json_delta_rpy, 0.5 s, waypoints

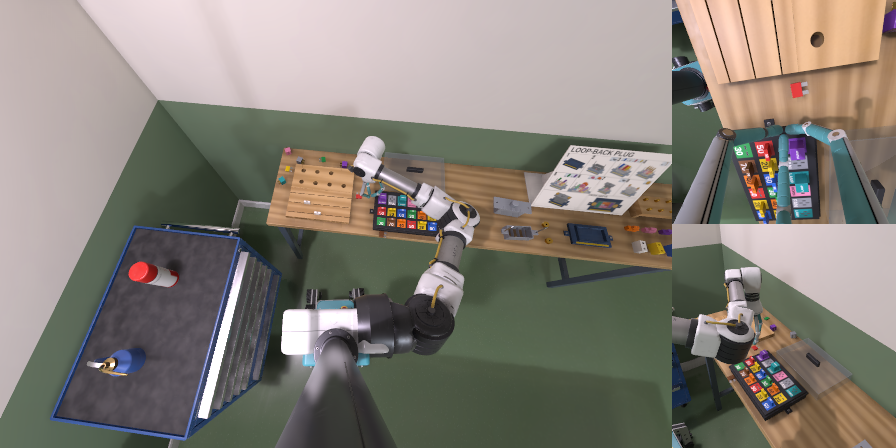R 564 -169 85, -8 -10 -99, 70 -72 2, 5, tips 0 -9 199, 8 4 200, -8 4 199. Base. Camera 37 -9 1093, 36 0 -93, -1 -100 0

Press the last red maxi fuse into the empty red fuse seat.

{"arm": {"position": {"x": 32.0, "y": 40.8, "z": -22.6}, "rotation": {"roll": -3.6, "pitch": -1.3, "yaw": -28.0}, "index": {"index_x": 0.4, "index_y": 0.8, "index_z": -0.7}, "middle": {"middle_x": -0.2, "middle_y": 0.2, "middle_z": 0.1}}, "base": {"forward": 0.2, "left": -0.1, "turn_left": 0.0}}
